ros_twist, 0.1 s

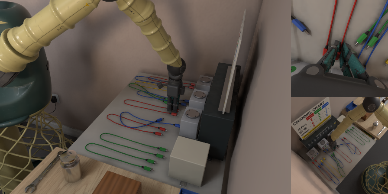R 779 -232 20, 0 0 -100, 60 80 0, 13. Base. Camera 401 -1113 709, 21 81 -55, 97 -26 0

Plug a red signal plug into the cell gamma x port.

twist: {linear: {x: -0.021, y: -0.031, z: 0.108}, angular: {x: 0.00, y: 0.00, z: 0.00}}
gripper: {position: 0.000}
cmd_vel: {linear: {x: 0.000, y: 0.000}, angular: {z: 0.00}}
